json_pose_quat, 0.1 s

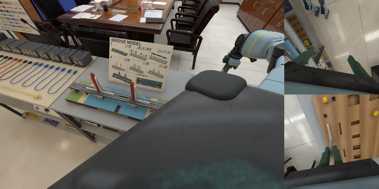R 246 -826 913, 1 0 -100, -53 85 0, 13. L 358 304 1181, 0 0 -100, 0 100 0, 110. Base. Head -38 51. Camera 123 -47 1393, 50 -39 -78, -61 -79 0
{"right": {"position": [0.246, -0.826, 0.913], "rotation": [0.003, -0.277, 0.961, -0.001], "gripper": 0.013}, "left": {"position": [0.358, 0.304, 1.181], "rotation": [0.000, -0.001, 1.000, 0.001], "gripper": 0.110}, "base": [0.000, 0.000, 0.000], "head": [-0.661, 0.891]}

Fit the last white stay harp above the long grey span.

{"right": {"gripper": 0.000}, "left": {"position": [0.358, 0.303, 1.181]}}
